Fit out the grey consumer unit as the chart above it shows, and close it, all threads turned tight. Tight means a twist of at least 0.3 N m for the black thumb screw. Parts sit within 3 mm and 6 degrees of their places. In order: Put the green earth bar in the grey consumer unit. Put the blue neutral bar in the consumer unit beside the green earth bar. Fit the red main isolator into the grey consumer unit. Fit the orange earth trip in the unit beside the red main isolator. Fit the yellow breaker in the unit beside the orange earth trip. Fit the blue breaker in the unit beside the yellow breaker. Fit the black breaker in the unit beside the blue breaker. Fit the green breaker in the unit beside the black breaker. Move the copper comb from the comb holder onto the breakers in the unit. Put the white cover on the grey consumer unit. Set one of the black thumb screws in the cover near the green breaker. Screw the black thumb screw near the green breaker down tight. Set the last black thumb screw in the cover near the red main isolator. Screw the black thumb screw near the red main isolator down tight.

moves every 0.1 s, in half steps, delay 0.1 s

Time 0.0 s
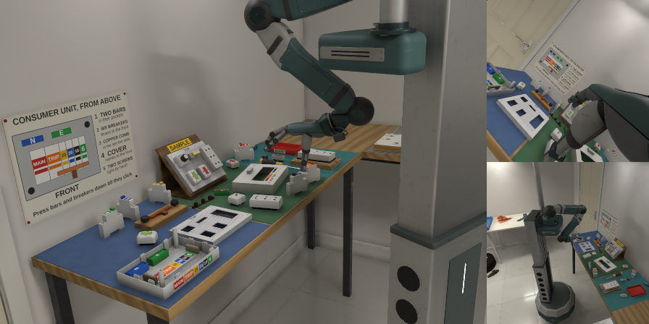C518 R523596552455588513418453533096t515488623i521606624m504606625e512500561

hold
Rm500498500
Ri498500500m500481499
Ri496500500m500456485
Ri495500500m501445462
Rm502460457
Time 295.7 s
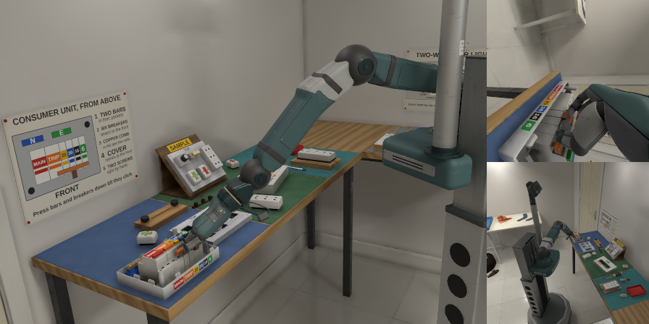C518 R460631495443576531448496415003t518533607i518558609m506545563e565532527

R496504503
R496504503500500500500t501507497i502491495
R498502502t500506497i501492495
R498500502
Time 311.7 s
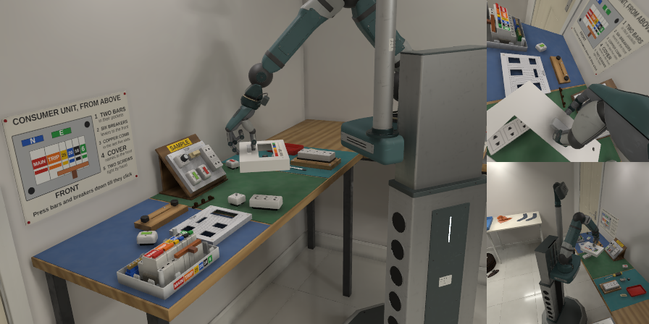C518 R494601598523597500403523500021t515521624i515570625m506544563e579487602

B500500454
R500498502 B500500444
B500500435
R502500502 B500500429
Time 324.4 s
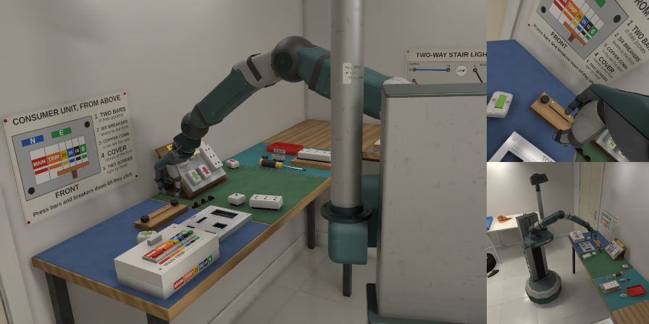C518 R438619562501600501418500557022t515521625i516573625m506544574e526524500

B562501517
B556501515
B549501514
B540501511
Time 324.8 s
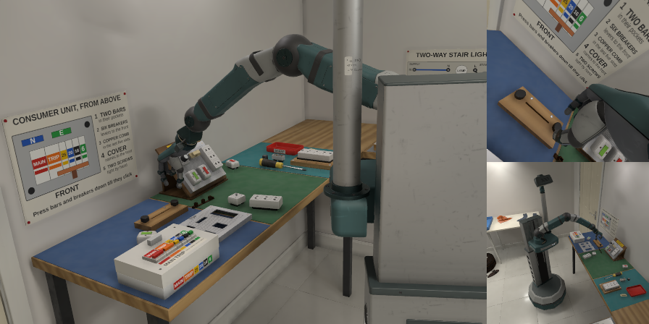C518 R437619582501600501415500552022t515521625i516573625m506544574e528524527

B529500507
B517500503
hold
hold
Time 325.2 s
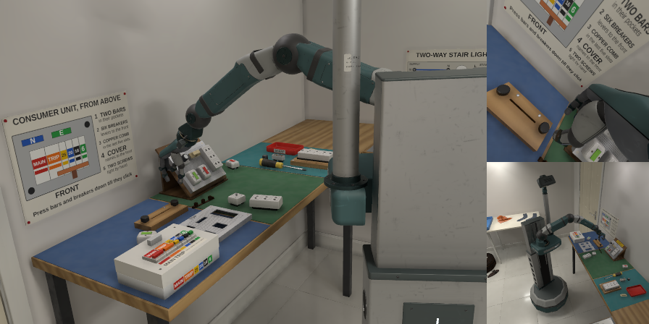C518 R436619588501600501414500551022t515521625i516573625m506544574e528524535

hold
hold
hold
hold
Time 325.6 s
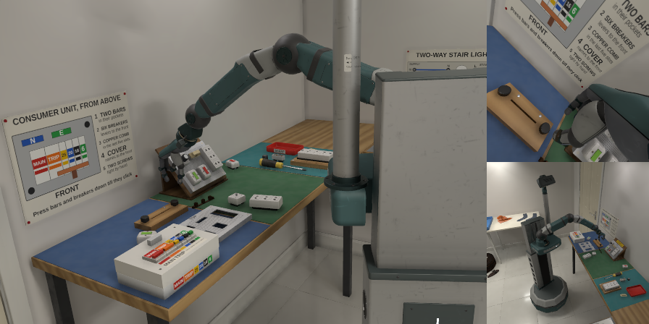C518 R436619588501600501414500551022t515521625i516573625m506544574e528524535

R498516498
R496536501
R496550501
R496554499
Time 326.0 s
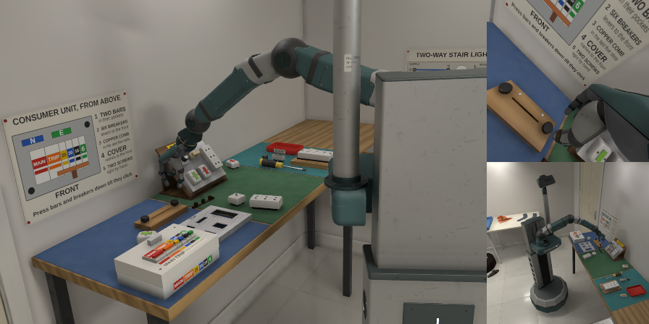C518 R436626588501600501414500551022t515521625i516573625m506544574e527528535

R498546498
R500534500
R500516500
hold
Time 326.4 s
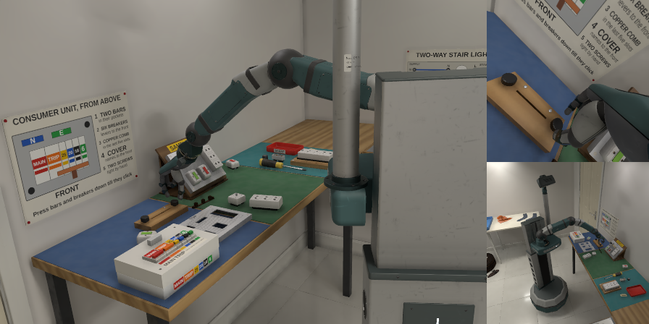C518 R435633587501600501414500551022t515521625i516573625m506544574e525533536

hold
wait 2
R500510502
R502520502
R502522500
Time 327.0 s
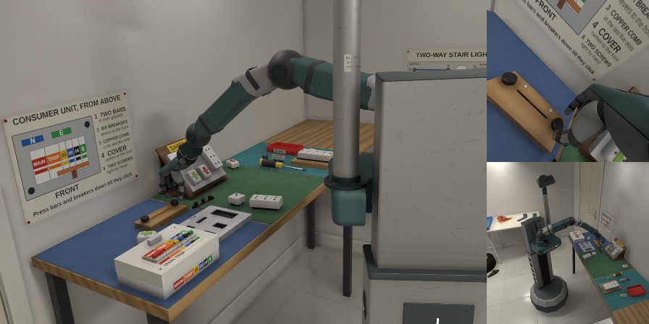C518 R435635587501600501414500551022t515521625i516573625m506544574e525535537

R500518500t500506500i500496500
R500510500
Rt500506500i500495500
Rt500505500i500495500
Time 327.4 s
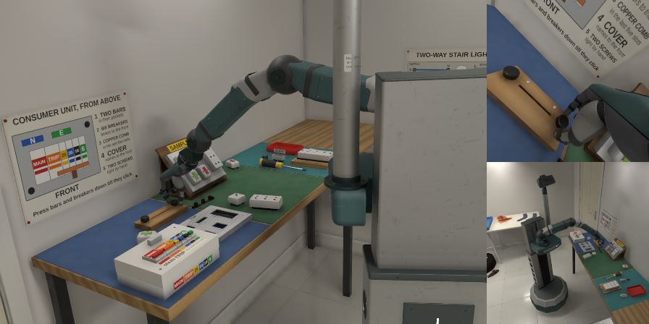C518 R435638588501600501414500551015t515526625i516569625m506543574e524537537

Rt500505500i500495500
Rt500505500i500495500
Rt500501499i500499499
Rt501508498i501492498m500500498
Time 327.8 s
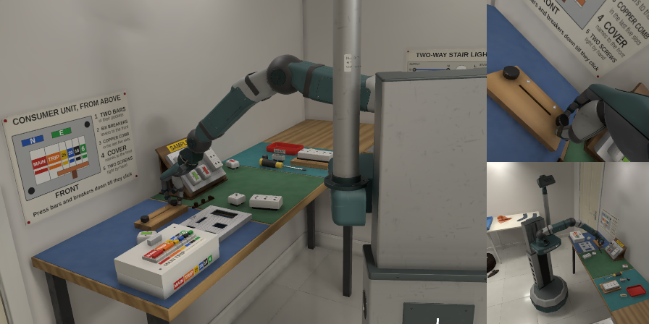C518 R435638588501600501414500551010t515529625i516566626m506544574e524536537

Rt501516495i502486495m500500497
Rt501520493i502482494m500500497
Rm500500497
Ri503482494m500500497
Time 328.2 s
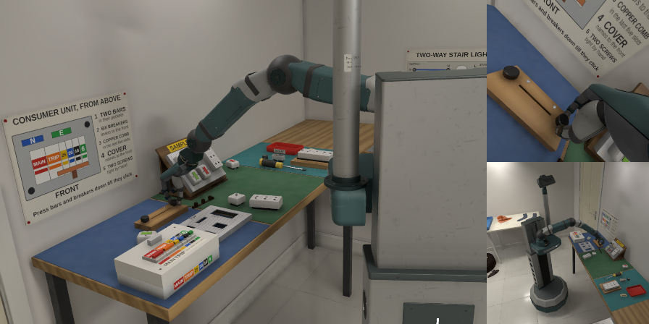C518 R435638588501600501414500551008t515531624i515564625m506544572e524536537

Rt502519494m500500497
Rm500500497
hold
R500496500m500500497
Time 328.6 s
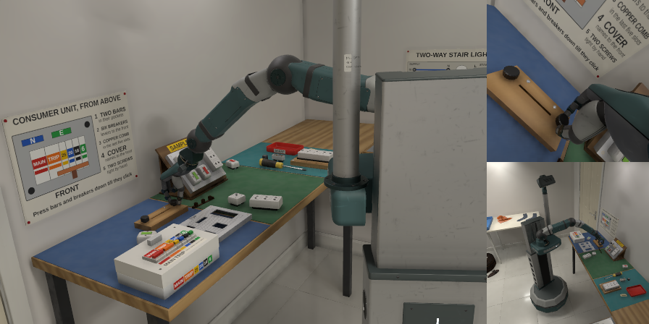C518 R435638588501600501414500551008t515531624i516564625m507544568e524536537

R500476500
R500450498m500500497
R501422492500498500500
R501406480500496500500
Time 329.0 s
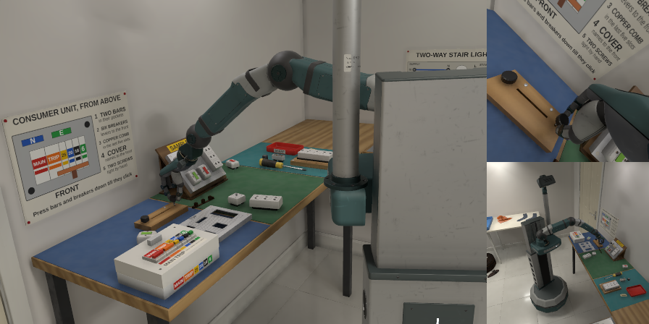C518 R435630587501600501414500551008t515531624i516564625m507544565e526529535

R499418454500494500500m500501498
R499442425500490500500
R502470401500486498500
R506490384500484498500
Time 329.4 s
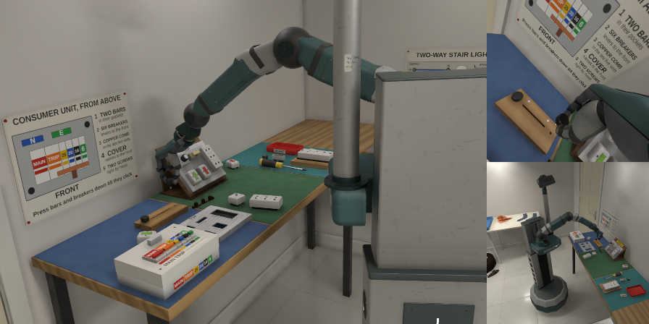C518 R435615575500600502411499546008t515531624i516564625m507545562e529515527

R510498371500482500500
R515500366500480500500
R522500370500480498500
R525500377500482498500
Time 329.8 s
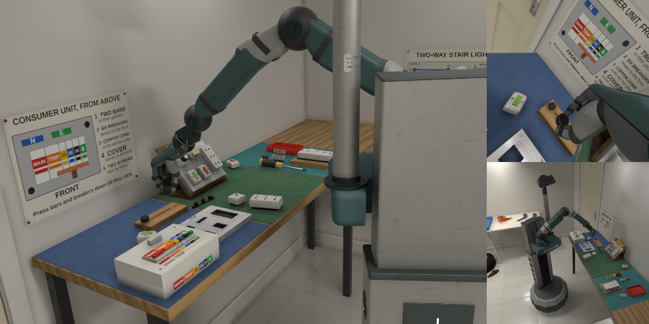C518 R439615548500600502405499532008t515531624i516564625m507545562e532505516

R525500391498484500500
R525500408498486500500
R521500432500490498500
R512500456500494498500
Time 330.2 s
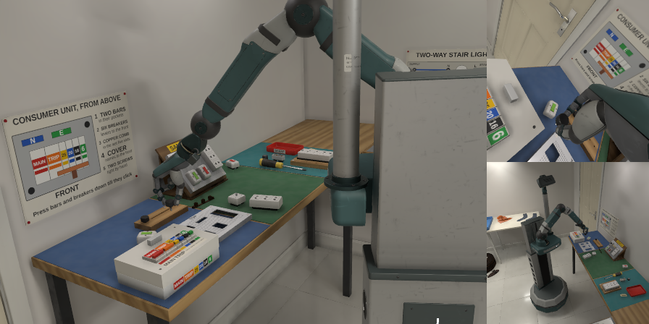C518 R444614529500600502403499522008t515531624i516564625m507545562e534500509

R505502477
R501500492
R500500498500500500500
hold
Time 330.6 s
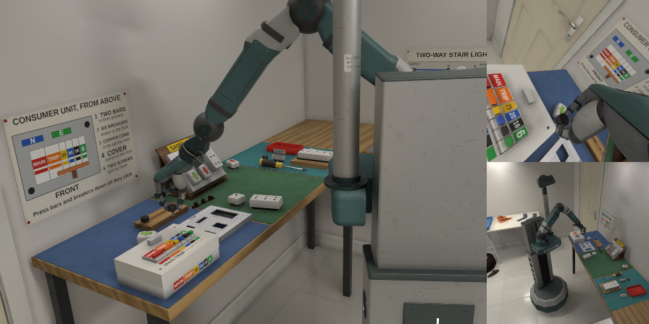C518 R446615523500600502402500519008t515531624i516564625m507545562e535499507

hold
R502502500
R504506497
R504516497
R502524500
